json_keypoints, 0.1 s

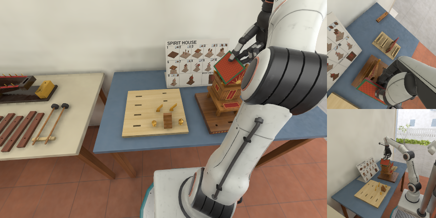R 548 -213 292, -3 57 -82, -1 -82 -57, 2, tips 21 53 177, 34 76 179, 8 78 178, -15 60 80, -31 59 73. Base. Head -4 51. Camera 17 150 615, 63 -4 -78, -7 -100 0
{"arm": {"points": [552.6, -281.3, 390.2, 548.6, -204.1, 297.8, 548.4, -222.1, 285.3], "thumb": [20.8, 53.5, 176.7], "index": [33.9, 75.8, 178.7], "middle": [8.5, 77.6, 177.9], "ring": [-14.7, 60.4, 80.0], "little": [-31.2, 59.1, 72.6]}, "base": [0.0, 0.0, 0.000], "head": [-0.069, 0.889]}

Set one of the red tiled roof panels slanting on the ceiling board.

{"arm": {"points": [552.4, -283.6, 386.3, 548.5, -207.1, 293.4, 548.4, -223.5, 282.0], "thumb": [23.8, 68.5, 171.7], "index": [31.4, 66.5, 174.9], "middle": [8.1, 71.3, 175.0], "ring": [-15.0, 60.8, 79.7], "little": [-30.6, 59.1, 72.6]}, "base": [0.0, -0.1, 0.000]}
